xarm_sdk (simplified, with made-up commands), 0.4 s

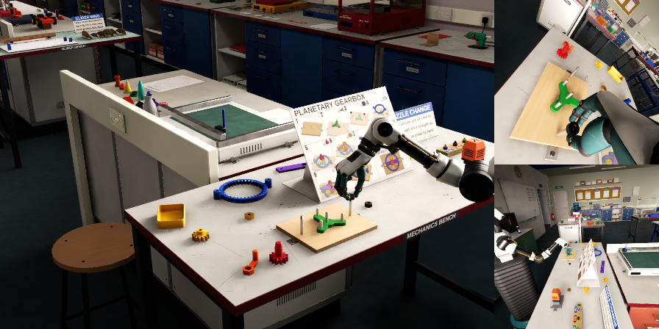R 610 -253 86, 0 0 -100, 82 57 0, 16, tips 14 29 124, 24 61 125, 6 60 125, -10 43 55, -22 42 50. Base. Camera 455 1433 885, 26 -89 -38, -96 -26 -3
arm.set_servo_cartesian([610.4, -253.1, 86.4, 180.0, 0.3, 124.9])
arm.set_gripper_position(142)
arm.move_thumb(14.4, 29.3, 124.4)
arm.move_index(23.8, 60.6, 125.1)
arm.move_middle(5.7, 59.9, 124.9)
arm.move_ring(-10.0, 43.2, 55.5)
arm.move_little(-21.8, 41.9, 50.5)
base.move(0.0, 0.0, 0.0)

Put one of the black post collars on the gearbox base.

arm.set_servo_cartesian([610.4, -252.6, 75.9, 179.9, 0.3, 124.9])
arm.set_gripper_position(13)
arm.move_thumb(15.9, 41.3, 120.7)
arm.move_index(22.7, 54.8, 123.3)
arm.move_middle(6.4, 55.5, 122.9)
arm.move_ring(-10.1, 43.5, 55.3)
arm.move_little(-21.4, 41.9, 50.4)
base.move(0.1, -0.2, 0.0)
